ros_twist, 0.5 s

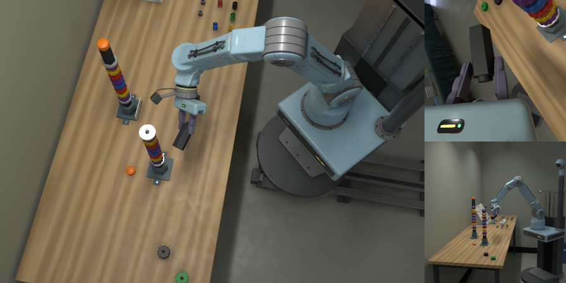R 526 -172 988, 55 57 -61, 19 -80 -57, 36. Base. Camera 760 268 2211, -21 -27 -94, -80 60 1

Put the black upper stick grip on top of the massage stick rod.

twist: {linear: {x: -0.042, y: 0.023, z: 0.113}, angular: {x: 0.46, y: 0.71, z: -0.74}}
gripper: {position: 0.022}
cmd_vel: {linear: {x: 0.000, y: 0.000}, angular: {z: 0.000}}
